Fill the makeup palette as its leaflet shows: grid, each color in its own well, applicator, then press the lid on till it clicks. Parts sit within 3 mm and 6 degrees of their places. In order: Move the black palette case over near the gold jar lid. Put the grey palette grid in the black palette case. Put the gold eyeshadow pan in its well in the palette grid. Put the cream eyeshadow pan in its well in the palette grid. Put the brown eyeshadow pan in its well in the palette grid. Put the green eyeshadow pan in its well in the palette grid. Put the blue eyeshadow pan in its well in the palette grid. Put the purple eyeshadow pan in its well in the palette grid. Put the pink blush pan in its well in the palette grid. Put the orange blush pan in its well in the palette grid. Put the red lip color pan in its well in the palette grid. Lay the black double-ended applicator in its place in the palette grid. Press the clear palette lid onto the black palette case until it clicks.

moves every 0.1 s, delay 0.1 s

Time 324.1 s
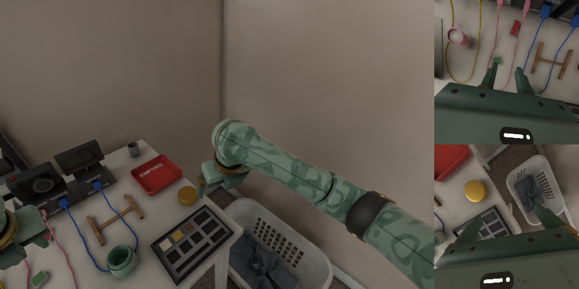C538 R504612347488596527592500540110e573585304 L406610300477595521570501571038e369555235

L488538493499485498500
L493524496500490498500
L497511498500495499500
L499503499
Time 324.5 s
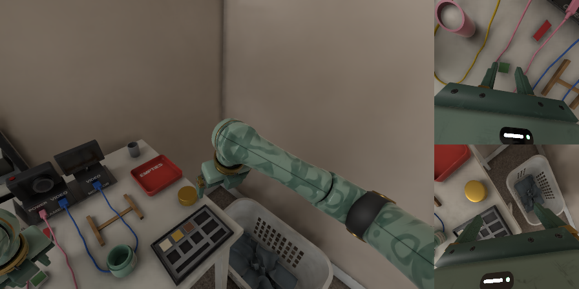C538 R504612347488596527592500540110e573585304 L400627297476596514551500586038e370561233

hold
hold
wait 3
L501499499500500500462
L502500498500501500500
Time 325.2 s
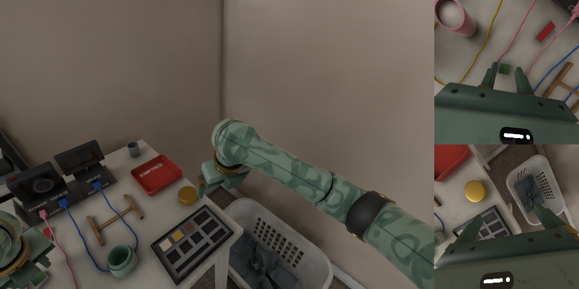C538 R504612347488596527592500540110e573585304 L400628297476596514550500586038e370561233

L502502498
L501504499
hold
hold
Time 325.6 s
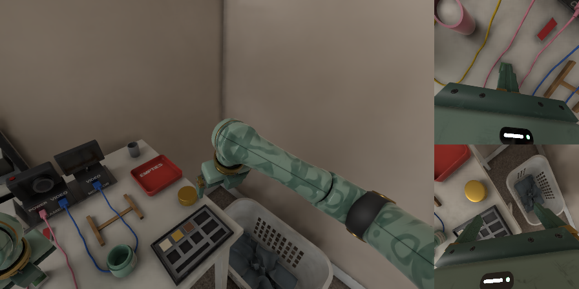C538 R504612347488596527592500540110e573585304 L400629297476596514551500586000e370561233

hold
L500500500
L500503500
L500505499
L500505499
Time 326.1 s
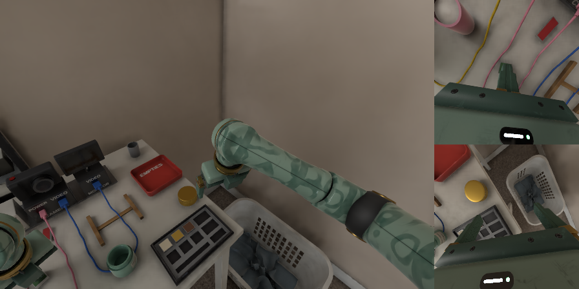C538 R504612347488596527592500540110e573585304 L400630297476596514551500586000e370562233

L500504500
L500499500
hold
hold
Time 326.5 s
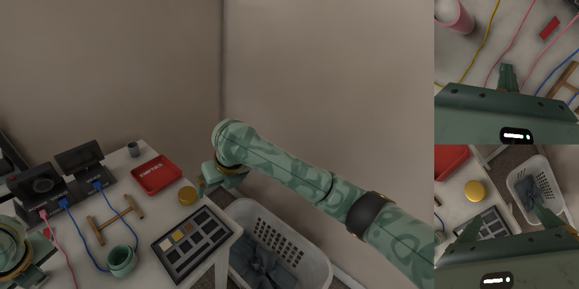C538 R504612347488596527592500540110e573585304 L400631297476596514551500586000e370562233

hold
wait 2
L499499499
L499498499500500499535
L499498499
